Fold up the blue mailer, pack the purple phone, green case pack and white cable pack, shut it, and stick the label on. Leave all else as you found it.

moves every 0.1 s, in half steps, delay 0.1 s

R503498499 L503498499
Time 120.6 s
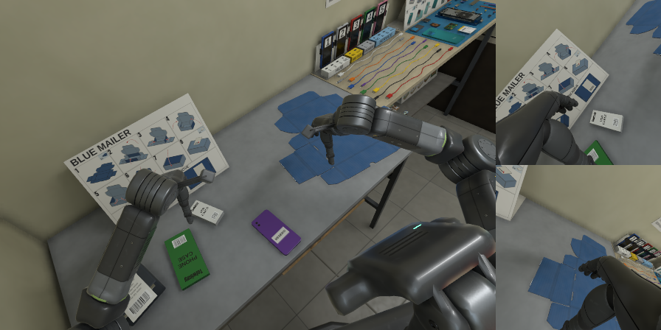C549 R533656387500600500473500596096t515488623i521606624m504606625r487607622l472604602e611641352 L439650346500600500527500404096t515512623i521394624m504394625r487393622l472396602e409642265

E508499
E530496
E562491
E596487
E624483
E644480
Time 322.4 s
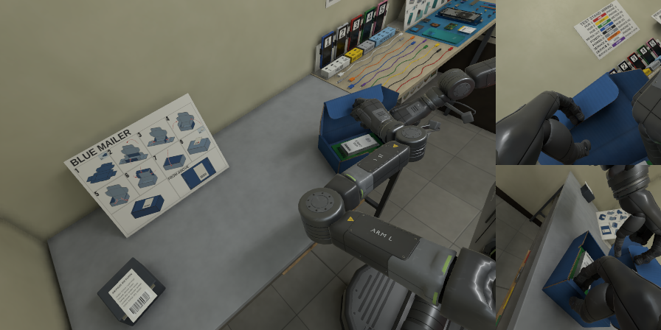C549 R599683418479596519408487463004t515536623i524555625m506555625r490543556l478542551e704614416 L569659419478574563525567430033t515478624i523431625m506429625r490460566l479461560e522642324

Li500499500m500498500
R497498503500496500500 L496498498500494500500i500499501
R495498509500488500500 L493498498500488500500i500498501m500499500e514498514
R493498516500482500500 L493500498500482500500
R491498515500480500500 L494500499500480500500
R491498515500480500500 L493500498500480500500i500499500
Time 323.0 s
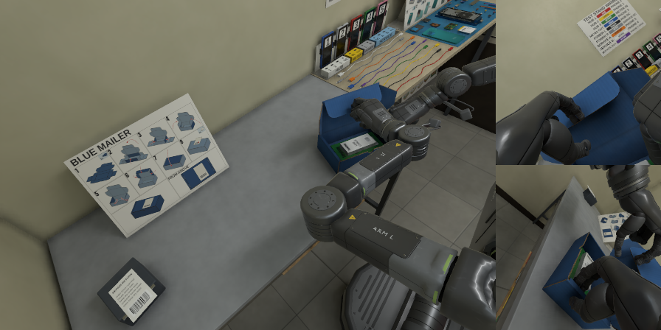C549 R599683419477596518410487458004t515536623i524555625m506554625r490543556l478542551e703615417 L569659419474574562529567432035t515478624i524429625m506428625r490460566l479461560e523642325

R491498515501482502500 L493498498500482500500
R490498516501482502500 L492500496500482500500
R490498516500480500500 L495498497500480500500
R489496514500480500500 L495500497498480501500e525498521
R489496514500480500500 L495498497500480500500m500500501
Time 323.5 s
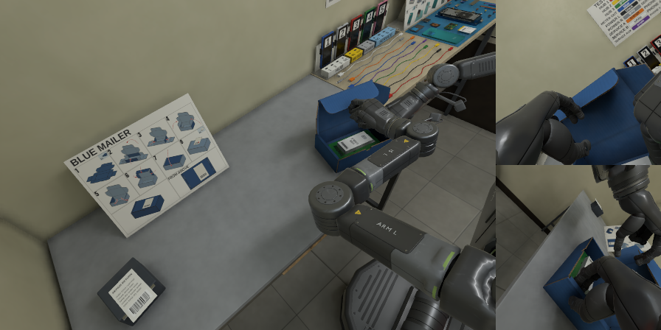C549 R597684424474596514418486444004t516536623i524556625m506554624r490543556l478542551e700619420 L567659418464574557540567438035t515478624i524428625m506428625r490460566l479461560e529644329

R487498516502480499500 L493498498500482500500
R487498516502480499500i497486494m499489495 L495498497500482500500
R486498514500482500500 L495498497500480500500
R487496513500482500500 L496498495500480500500
R490496510500486500500 L496498495500486500500
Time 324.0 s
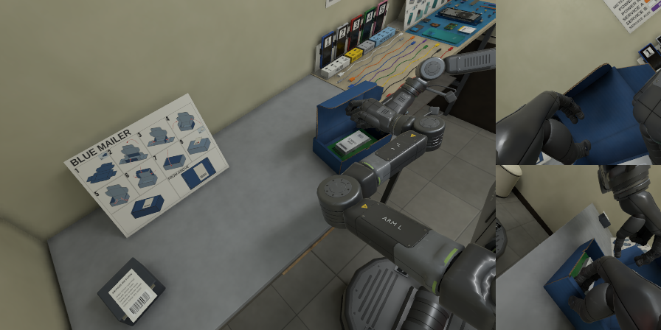C549 R594683428473596510429487431004t517536623i524556625m506553625r490543556l478542551e695624423 L565659418455574550550567445035t515478624i524428625m506428626r490460566l479461560e534645333

hold
hold
L500496497
hold
R500498497t498523491m499489494
Rt498520492i497487494m499490494 L500498497t500501500i500499500m500499499
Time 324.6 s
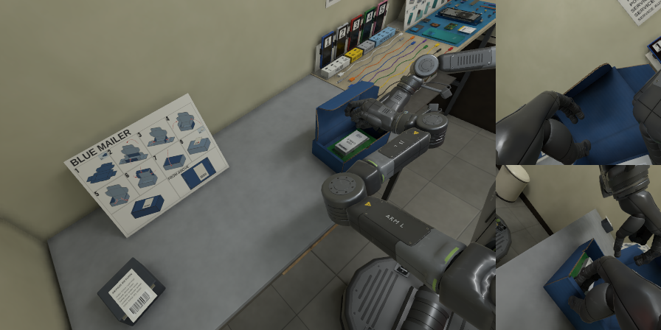C549 R592683429472596508433487427004t517536623i524556625m506553625r490543556l478542551e692626425 L565659418452574547553567448035t515478624i524428625m506428626r490460566l479461560e536645335

Rt499510497i499494498m500495498 L498492478496506495500t500505500i500495500m500495499
Rt501500500i500501500m501500500 L496484451494512489500e461496475
Rt500499500m500501500 L487478443489520483500m500497500e444494460
Rt500499500i500502500m500502500 L480476454485526479500e436482454
Rt500498500i500502500m500502500 L473476467484528477500e432468452
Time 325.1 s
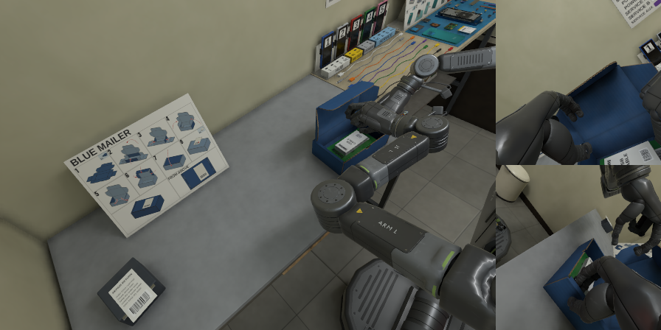C549 R592683429472596508433487427008t517534624i524558626m506555625r490543556l478542551e692625425 L564657410463580547553560439045t515483624i524423625m506423625r490460566l479461560e530644330

Rt500497500i500504500m500504500 L473476473484528477500e435468449
R504486492500506500500t499490500i500510500m500512500r500498504l500499504 L471476474484528477500e443480446
R509468485500518500500t499485500i500514500m500516500l500499503 L470476473485528476500e449490441
R514456479500526500500t499486501i500514500m500517500r500498507l501498505 L467476473485530476500
R514452476500528500500t499493501r500500504l500500503 L463476471487530475500
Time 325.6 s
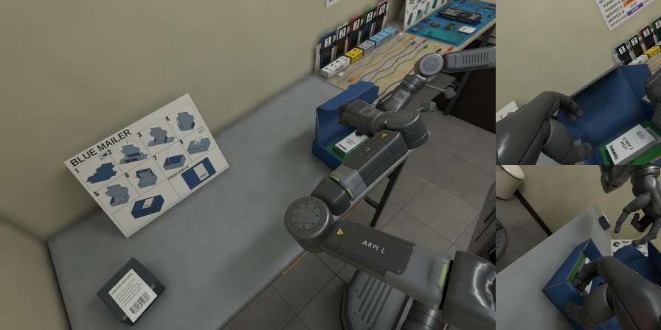C549 R593680428473596510428487432034t516521624i524571626m506569625r490541559l478541554e694624424 L558652404491591541546540421045t515483624i524423625m506423625r490460566l479461560e515639317

R518460488493528498500r500500502l500500503 L454474473488528473500
R523472502485530494500r500500502l500500503 L447476473492526471500
R527482514476530493500r500500502l500500502 L440474474494526471500
R528484516475530492500r500500502l501500501 L436476472496526470500
R530484517475530492500r500500502l501500501 L433478475496526470500
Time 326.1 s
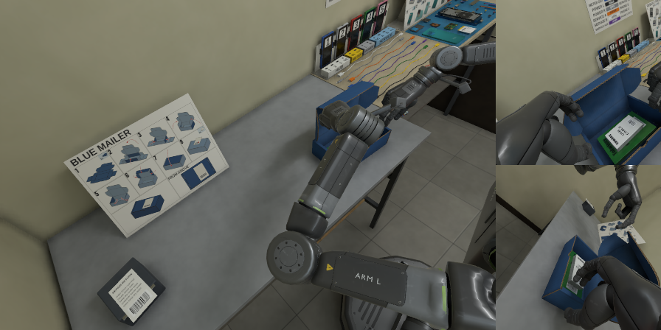C549 R599673427479598506413483454045t515517625i524577626m506577625r490541564l478540558e702617418 L547646397521593532532524408045t515483624i524423625m506423625r490460566l479461560e505639299

R528484516475530492500 L431482482495526468500
R530484517474528493500r500499501l500499501 L433490498493526469500
R530486517474528493500 L436498514492526471500
R528484521475528492500 L440506531490526472500
R525482521474530490500 L440512541488528473500
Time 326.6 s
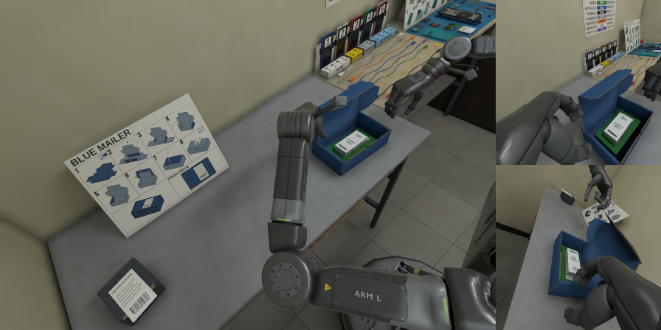C549 R607669431484598488403482481045t515517625i524577626m506577625r490540566l478539560e706612414 L531644396549585518516512402045t515483624i524423625m506423625r490460566l479461560e502639291

R517480524475528492500 L447516546488526473500
R511478530475524492500 L453516544490524475500
R499472540476522493500 L465518542491520474500
R483464555474524493500 L477518542496514470500
R469458569471524493500 L497520541499510464500
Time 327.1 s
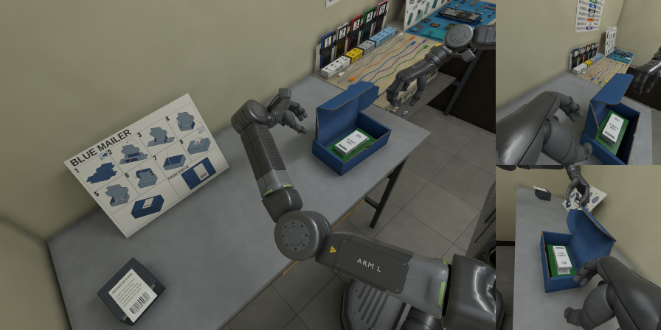C549 R609664439486595471401488506045t515517625i524577626m506577625r490540566l478539560e706611414 L521647406570571499496502400045t515483624i524423625m506423625r490460566l479461560e510636311

R462454577468524493500 L513520538502504462500
R458454575469522494500 L520516528502502467500
R459458567468520495500 L512508511
R458464550466514499500 L503500500
R459476529465508505500e434532530
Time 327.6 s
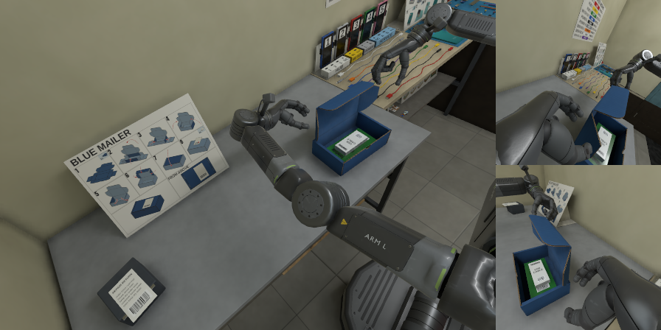C549 R600654457483584448404497527045t515517625i524577626m506577625r490540566l478539560e691624425 L524650414585553496493504400045t515483624i524423625m506423625r490460566l479461560e521633325

R458486509465504511500e448522522
R461492496465502514500
R463498489465502514500
R463498486463500515500
R469498487470500514500
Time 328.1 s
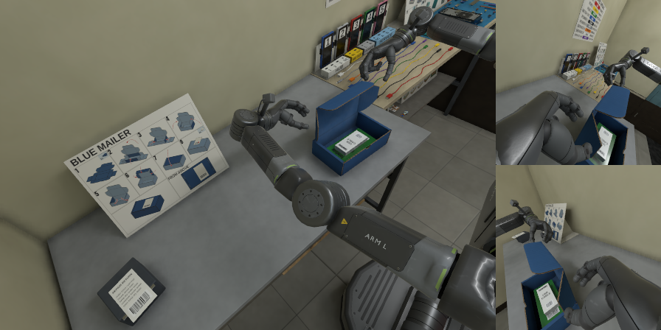C549 R589651457475562426405497530045t515517625i524577626m506577625r490540566l478539560e679631431 L524651414585553497493504400045t515483624i524423625m506423625r490460566l479461560e521632326

R482498491484500508500
hold
hold
hold
hold
hold
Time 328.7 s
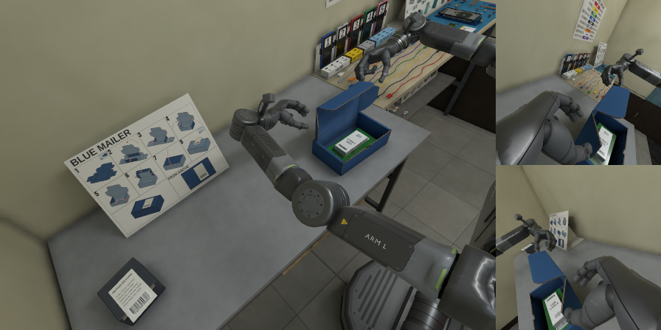C549 R586650456472553420405496530045t515517625i524577626m506577625r490540566l478539560e675634432 L524650414585553497494504400045t515483624i524423625m506423625r490460566l479461560e521632326

hold
R499496496e492518499
Re489528499
Re485538497
Re482538497
Re481538495
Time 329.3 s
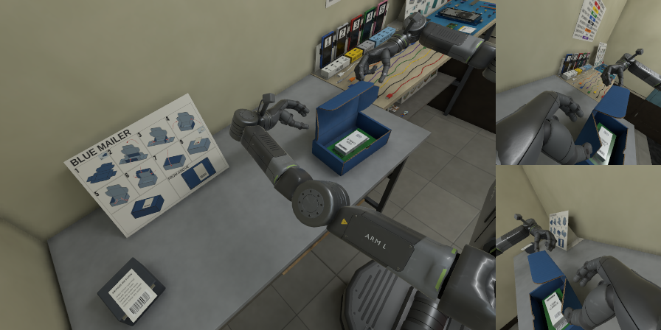C549 R586650456472553420405496530045t515517625i524577626m506577625r490540566l478539560e674638431 L524651414585553497493504400045t515483624i524423625m506423625r490460566l479461560e521633326

Re478538495
Re475540495
Re471540496
Re468538495
Re469534494
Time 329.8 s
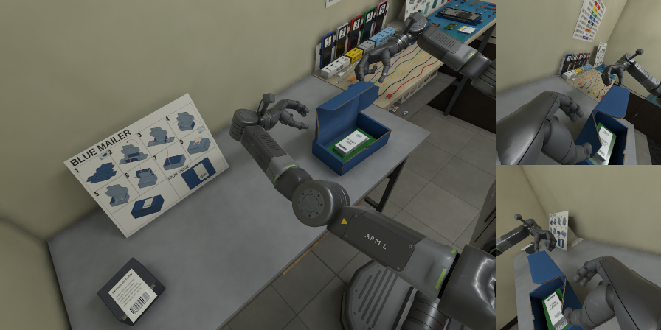C549 R586650456472553420405496531045t515517625i524577626m506577625r490540566l478539560e669648430 L524650414585553497493504400045t515483624i524423625m506423625r490460566l479461560e521632326

hold
hold
hold
R483502486 L519502508e501498502
R464508472 L535508518e507502505
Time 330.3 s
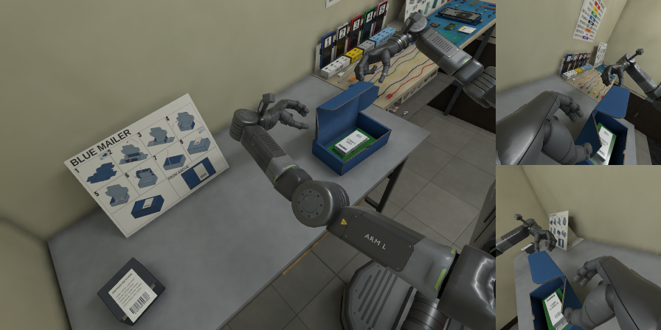C549 R586650456472553420405496530045t515517625i524577626m506577625r490540566l478539560e666652429 L524650414585553497493504400045t515483624i524423625m506423625r490460566l479461560e521633326

R457514466 L545512523e512502511
R462510466 L543510521502500499500e510504510
R472506456 L549506509e491518486
R482502443501500502500t500500499 L556502496503500500500e475532466
R497500446512500508500 L549500478511500507500e464542447
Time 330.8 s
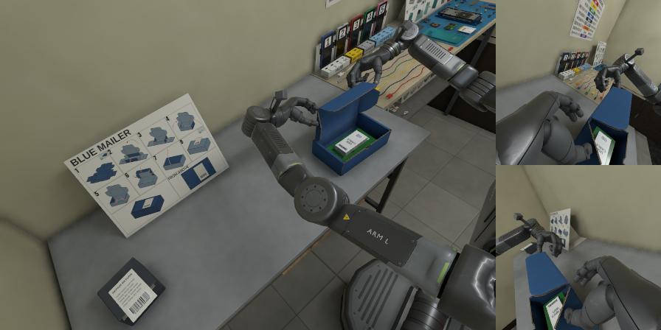C549 R578653449472553420405496530046t515516625i524577626m506577625r490540566l478539560e664656427 L534653419585553496493504400046t514484624i524423625m506423625r490460566l479461560e521634326

R513500456523500515500 L534502469523500515500e465542441
R521502465529500520500t502501500 L525504467529498520500t502498501
R522506467529500520500t502502500 L523506468532500520500
R519512469529500520500 L522512469531500519500
R517516470529500520500t502502500 L520516471531500519500
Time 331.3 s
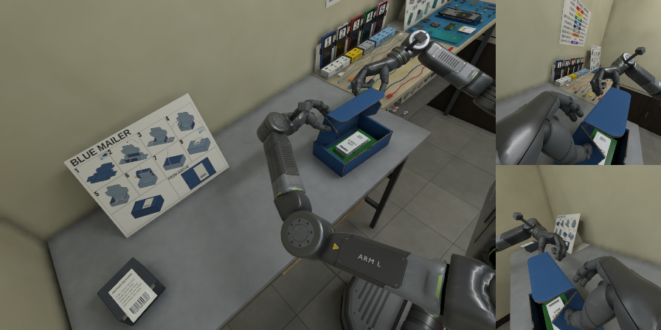C549 R580655439466563430406480528046t514516624i524577626m506577625r490540566l478539560e675660422 L542655413578563507492521402045t515484625i524423625m506423625r490460566l479461560e513644311

R516520472531500522500 L518520472529500520500
R516524472531500522500 L517522473529500520500t501499500
R515526475529500520500 L517524476529500520500
R512526477529500520500 L515526477529500520500
R511526478531500522500t499502501 L514526479531500522500e502536462
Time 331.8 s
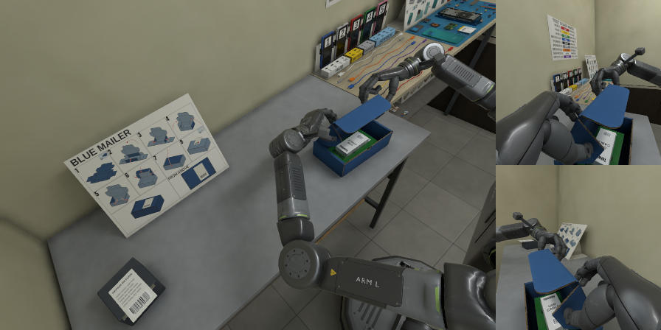C549 R583660434454571448412457520046t516516624i524578626m506577625r490540566l478539560e683667413 L546660408566571524487543411046t516483625i524422625m506423625r490460566l479461560e510654300

R510526481531500522500 L512528480531500522500t499498499e506536464
R510528481529500520500i500498500 L512530483531500522500i500502500e512538467
R507528484528500518500 L509530485528500518500e516540472
R504520489519500513500 L505520491519500510500e512528483
Li500503500
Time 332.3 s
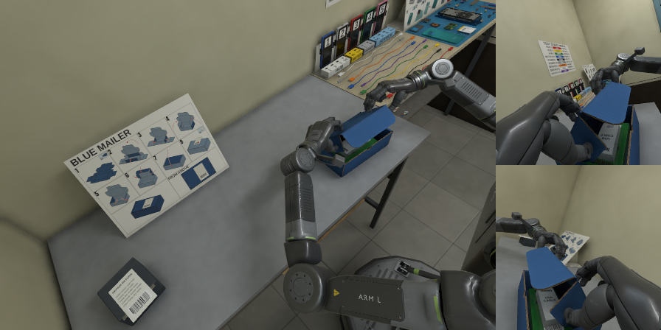C549 R586667430441573466421439507046t516516625i524577626m506577625r490540566l478539560e686677401 L548667404553573543477561424046t516483624i524422626m506423625r490460566l479461560e512663291

L498500501501500502500t499499500
Rt499503499
hold
L494486492499498498500t499498500
Rt499502499 L486462480496494495500i499502499
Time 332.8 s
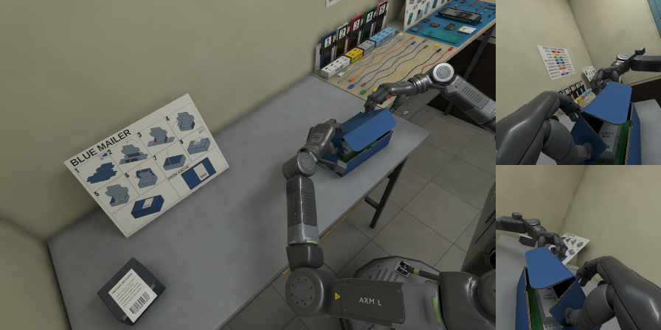C549 R586668430439573469423437505046t515517625i524577626m506577625r490540566l478539560e686679399 L548668404552573545476563426045t515484624i524423626m506423625r490460566l479461560e513664290

Ri499498499 L486440470490490490500
L495436463484484487500t500499500i500499500
Rt499502500 L518446465483484486500t501501500
L545458473488488489500
Ri500497500 L568472491494494492500i500499500
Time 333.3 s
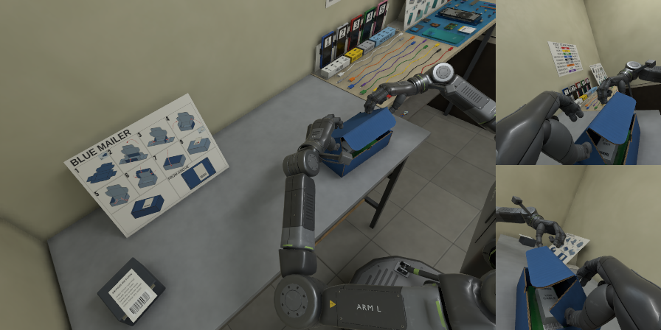C549 R586668430439573468423437505046t514517624i523577625m506577625r490540566l478539560e686679399 L547656398553573543488557419044t514482624i524424625m506423625r490460566l479461560e506655283

L576484505
L576496520e506490542
Ri501497500 L572504531
Rt500502501 L555514532
Ri500496500 L525522524
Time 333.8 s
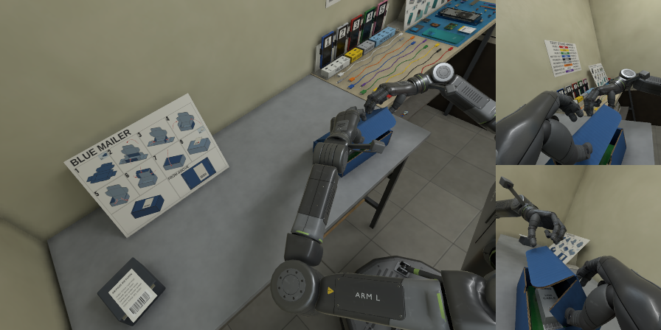C549 R586668430439573468423437505045t514517624i524578625m506577625r490540566l478539560e686679399 L565653400554572543492555417045t515483624i524423625m506423625r490460566l479461560e506651290

R496492514498498494500 L500526513
R490480542494498487500t501501500 L489526509
R481474562492500478500 L491522508
R472482564489500470500i500502500 Lt499501500
R459496557486500467500t500499500 L497506500t498501500
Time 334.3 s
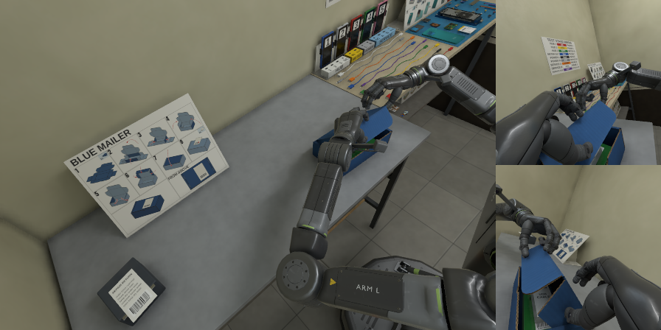C549 R584666437445576465418443506043t515518625i524574625m506577625r490540566l478539560e683673407 L567659405554572543492555417045t516483624i524423625m507422625r490460566l479461560e508654294

R444506551486502467500
R425516538490502475500i500501500 Lr500499500
R410526519 Lt497500500
R401536496499500496500
R401544480
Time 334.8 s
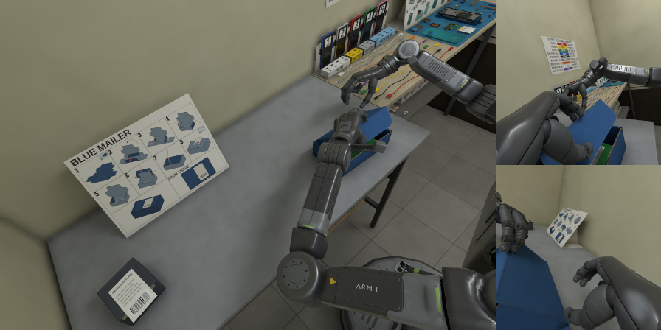C549 R570669448463583457407465511045t515517625i524576625m506577625r490540566l478539560e666664422 L567660405554572543492555417046t516483624i524423625m506422625r490460565l479461560e509654294

R408548464 Lm500502500r499500501
R419554448
R443544446 L497508500
R477524459 L495520507r500500501
R501504476 L494532508m499502500
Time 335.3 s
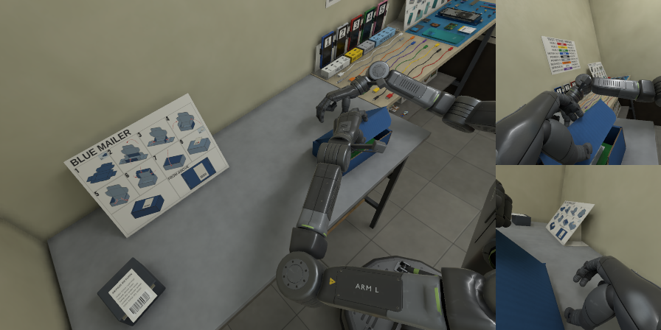C549 R550681439464583457407465511045t515517625i524576625m506577625r490540566l478539560e652670419 L567660405554572543492555417046t515483624i524423625m507423625r490460566l479461560e509654294

L497540505r500500502
Rt503498500 L499538498t498499500m500499500
L502534493
Rt504497500 L504528489t498498500
L505524491r500501500
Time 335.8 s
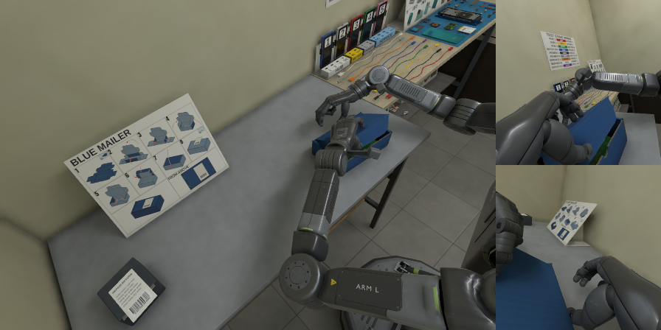C549 R549681437464583458407465511043t513518624i524576625m506577625r490540566l478539560e653671419 L566668406554572543492555417046t515484624i524423625m506424625r490460567l479461560e510658293

Rt505497500 L505516491
L504514492
L505510491493496498500t499497500
L507506489482492497500t500496500
L510502490473488496500
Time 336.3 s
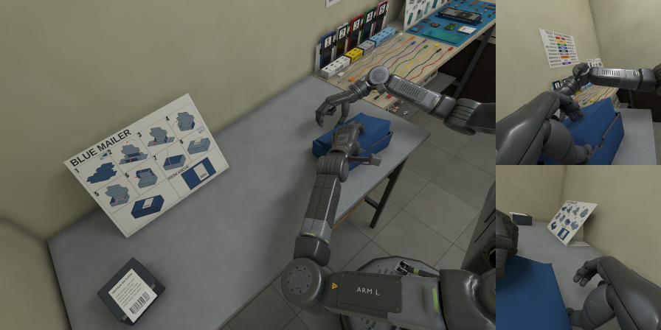C549 R549682437464583458407465511045t515517624i524576625m506577625r490540566l478539560e653671419 L567672405554573542493554416047t514485625i524423625m506422625r490460567l479461560e511660292

R502498496 L510500490469486494500e500494516
L510506490469484494500t501501500m500503500e503494516
L510512490471484496500r500499499e504498515
L508520491477488498500m499505500
Rt499500500 L505522491m499506499
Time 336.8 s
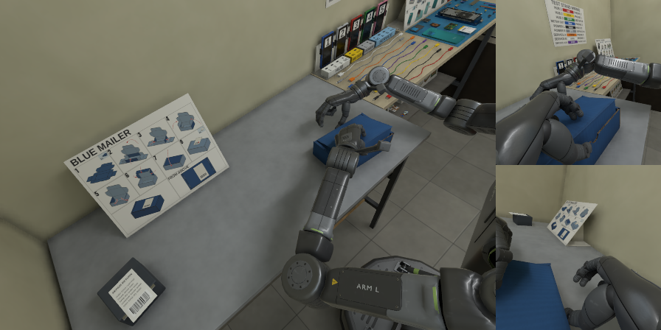C549 R550682437464583457407465511046t517516624i524576625m506577625r490540566l478539560e653672418 L569673402553579531506533406046t515482625i524423625m507420626r490460567l479461560e512659295

L504522492m499506499
L502520493m500506499
Rt499501500 L502514496
Rt499501500 L500506497
Rt499501500
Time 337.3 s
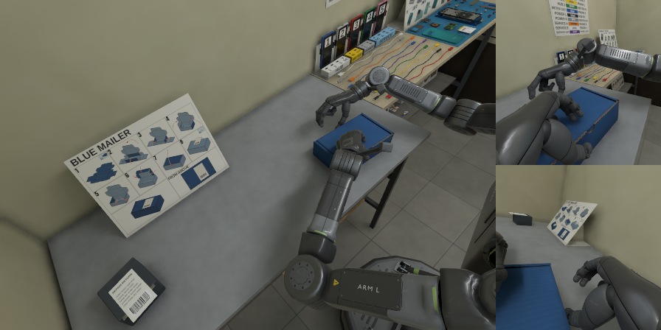C549 R550682437464583457407465511046t516516624i524576625m506577625r490540566l478539560e653672418 L570679401553580528508528404045t515483625i524423625m507424625r490460566l479461560e513662294

Lm499503500
L500500497
hold
L500500497499500498500m499502500
hold
R500496500
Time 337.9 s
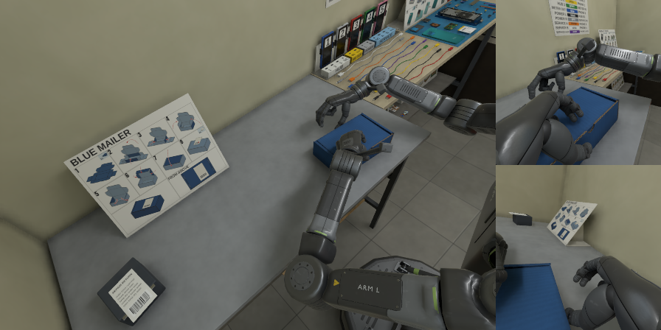C549 R550682437464583457407465511045t515517624i524576625m506577625r490540566l478539560e653672418 L570679401553580528508528404045t515483625i524423625m506424625r490460566l479461560e513662294

hold
hold
hold
R502484512500504500500t500498500i500502500m500502500 L499484496500504500500t500502499i500498500m500499499
R506464526500508500500 L499462493500508500500t500502500
R522434539 L499434493m500498500
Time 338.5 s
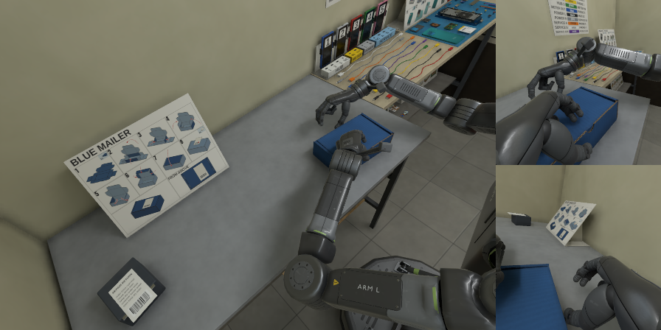C549 R550680438463583458407465513047t515516624i524577625m506578625r490540566l478539560e653671419 L570677401553580527507527404046t515484624i524422625m506424625r490460566l479461560e513661294

R538416536502504499500 L494422489m500498500
R549430519511502488500 L465442467502494506500m500498501
R553460498519502476500 L432476439506486511500
R551480484523502468500 L413498422509480514500
R550480482523502468500 L409500417510478515500e476494385
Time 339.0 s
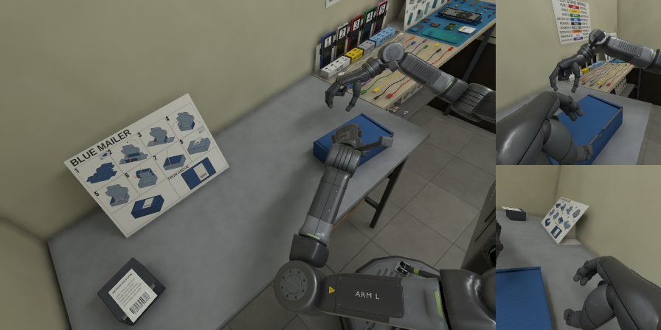C549 R560667444470589466405473513049t515515624i524578625m506579625r490540566l478539560e658662424 L561666393548582531510530405049t515485625i524421625m506421626r490460566l479461560e507655289

R551482484522502467500 L410500419510478515500
R554484487523502465500 L410500421507480515500
R553484485525502467500 L413502422507480515500
R551484484525502467500 L410502421507480515500
R551484484523502468500 L411502420509480514500
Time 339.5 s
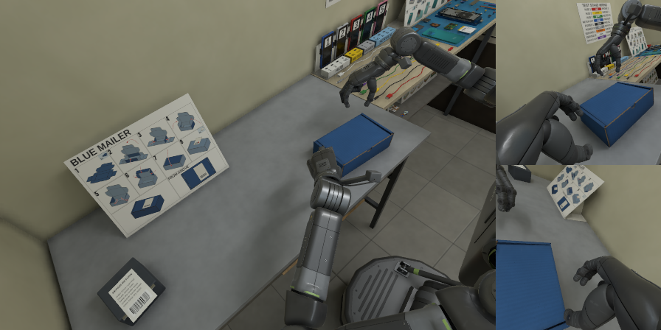C549 R574663442496599486401498512049t515515624i524578625m506579625r490540566l478539560e666652429 L538667374530584545522539411049t515485625i524421625m506421626r490460566l479461560e504652260

R549484484522502469500 L410500421509480514500
R532490489515500480500 L410502419510478515500
R513494494505500491500 L411502420510478515500
R503498500500500497500 L411502423507480515500
R500498500 L412502424507480515500
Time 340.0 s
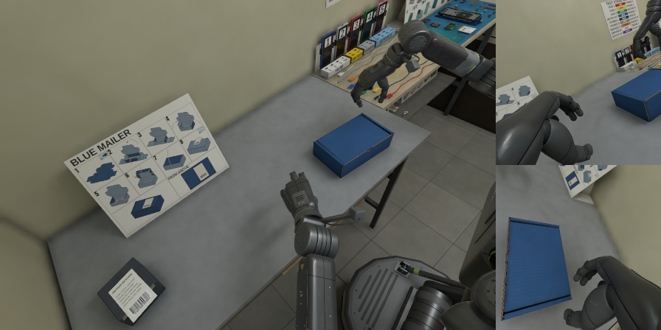C549 R583661440514599498402514514049t515515624i524578625m506579625r490540566l478539560e668646431 L515667355511583555532550419049t515485625i524421625m506421626r490460566l479461560e509645233

L410502424509480514500
L410504421509478514500
L411502423509478514500
L414504426507480515500
L427504436506484513500e529480466
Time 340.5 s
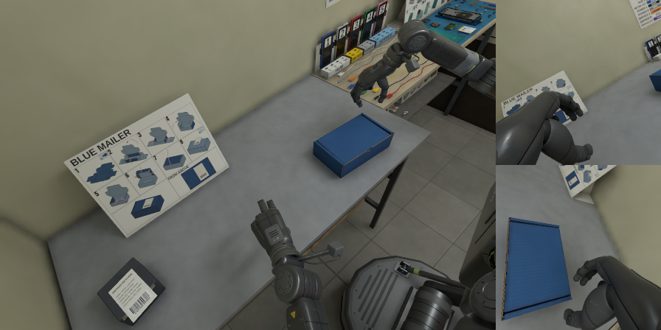C549 R582661440514599498402514514049t515515624i524578625m506579625r490540566l478539560e668646431 L492668336491579561539559430049t515485625i524421625m506421626r490460566l479461560e519635215

L439504447506486511500e525492474
L448502455505486509500e525510480
L439502451506484511500e530530480
L425502437507482512500
L411502426509480514500
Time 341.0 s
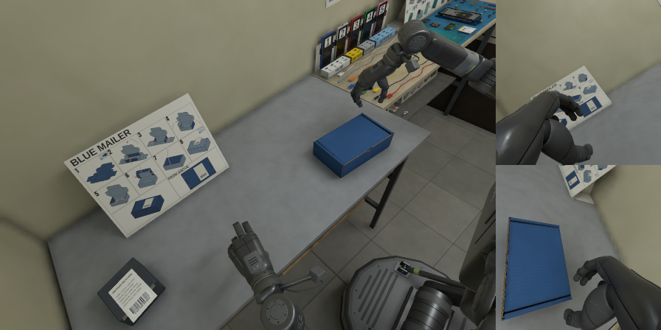C549 R583661440514599498402514514049t515515624i524578625m506579625r490540566l478539560e668646431 L475668323475574563542567438049t515485625i524421625m506421626r490460566l479461560e526635208

L408504423509478514500
L409504424508478516500
L410502424508478516500
L411502426508478516500
L409502427509478514500
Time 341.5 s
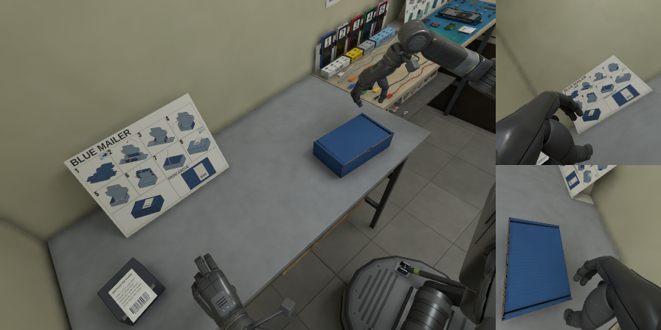C549 R582661440514599498402514514049t515515624i524578625m506579625r490540566l478539560e668646431 L452669304456565562543576451049t515485625i524421625m506421626r490460566l479461560e535648206

L409504427509478514500
L409502427510478515500
L411504426510478515500
L412504427508478516500
L432502445505482512500e487540544
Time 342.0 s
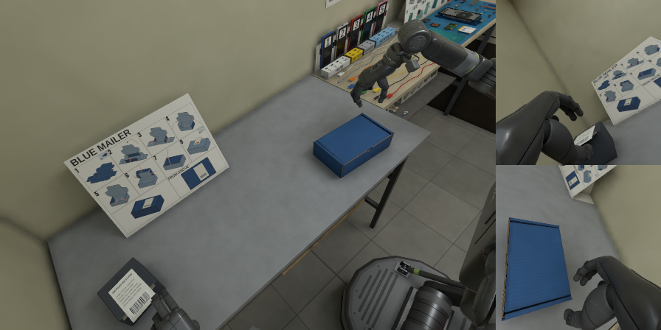C549 R582661440514599498402514514049t515515624i524578625m506579625r490540566l478539560e668646431 L429670286438554557541584465049t515485625i524421625m506421626r490460566l479461560e536662213

L467500473e493524526
L492498494501496502500e499508508
Le500502500
hold
hold
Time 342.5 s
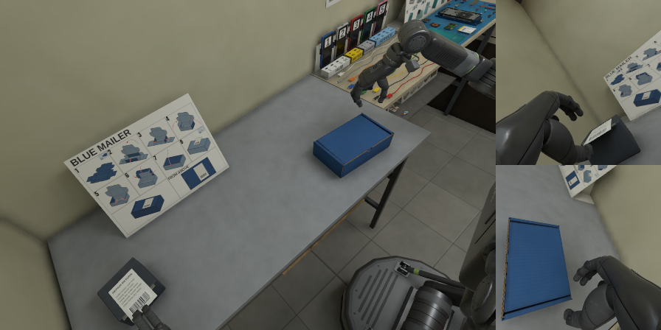C549 R582661440514599498402514514049t515515624i524578625m506579625r490540566l478539560e668646431 L422670280432550554539587469049t515485625i524421625m506421626r490460566l479461560e534667218

hold
hold
L501496502
R503500503
L503496503
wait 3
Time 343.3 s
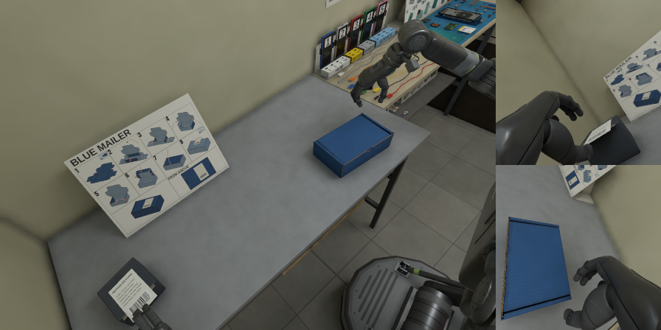C549 R583661440514599498402514514049t515515624i524578625m506579625r490540566l478539560e668646431 L422670281432550554539587469049t515485625i524421625m506421626r490460566l479461560e534667218

Rt500504500i500497500m500496500 L491512508t500496500i500503500m500504500
Rt500509500i500491500m500491500 L480526516t500490500i500509500m500509500
Rt500512500i500488500m500488500 L474536522t500488500i500512500m500513500
Rt500511500i500488500m500488500 L472532523t500497499i500501500m500502499
Rt500509500i500495500m500494500 L469524525t501489497i499505499m500506498r500500498l500500498
Rt500503500i500495500m500495500 L466514528t500497500i500504500m500503500r500501500l500500499
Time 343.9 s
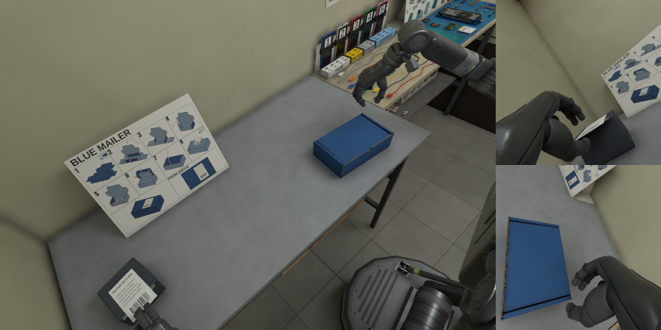C549 R582661440514599498402514514026t515526624i524566625m506567626r490540566l478539560e668646431 L417676284432550554539587469029t515475625i524431625m506432625r490460566l479461560e531670225

Rt500503500 L469508525t501493499i500505499m500505499r500500499
Rt500505498i499497499m500496498 L475502520t501486496i499508498m500508497r500499498l500500498
Rt500501500i500499500m500499500 L486498511t500501500i500499500m501500500r500500501l500500501
Rt500504499i500498500m500498499 Lt500496499i500502500m500502500r500500499l501500500
Rt500508498i500495499m500495499r500500497l501500498 Lt499509503i501497502m500496503r500500502l501500502
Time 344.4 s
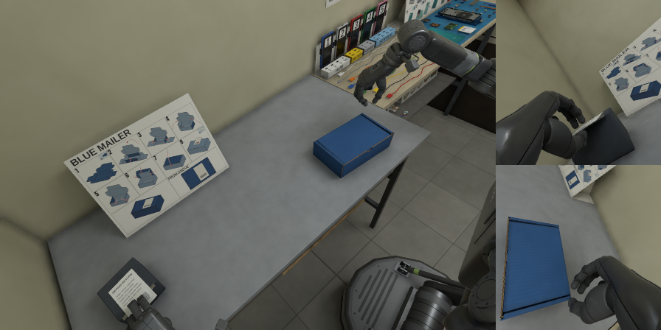C549 R582661440514599498402514514013t516533623i523561625m506561625r490540566l478539560e668646431 L410679290432550554539587469010t516463621i523437624m506438623r490460564l478461558e524670233

Rt500499500i500501500m500501500r500500501l501500500 Lt500501501i500500501m500500501r500500501l501500500
Rr500500501 Lt500506502i500499501m500498501l500500501
Rl500500501 Lt500497501i500504500m500505500
Li500505500
Lt500495500i500506500m500505500
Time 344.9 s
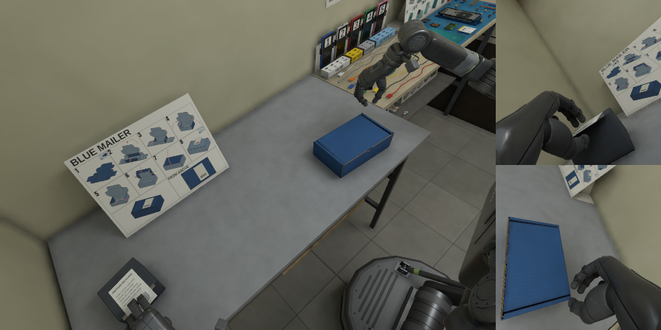C549 R582661440514599498402514514014t515533624i524562625m506562625r490540566l479539559e668646431 L410679290432550554539587469018t515469624i523436626m506437625r490460566l479461560e524670233

Lt500495500i500506500m500505500
Lt500495500i500506500m500505500
Lt500495500i500506500m500505500
Lt500495500i500506500m500505500
L500498500t500498499i500502499m500501499
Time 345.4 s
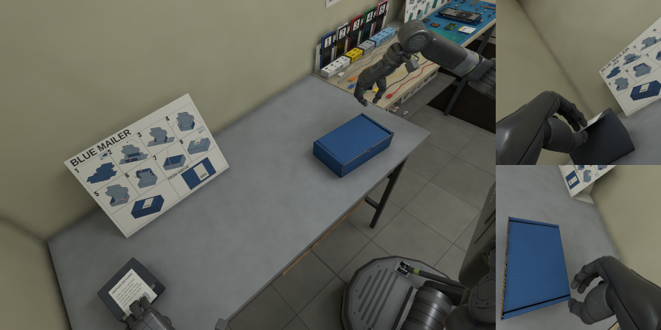C549 R583661440514599498402514514015t515532624i524562625m506562625r490540566l479539560e668646431 L410679290432550554539587469003t515462625i524445626m506445626r490460566l479461560e524670233

Lt500493497i499504498m500503498r500500499l500500499
Lt501489496i499505497m499504497r500500497l500500497
Lt501488496i498507497m499506497l501500497
Lr500500497
Lt501491497r500500497l501499498
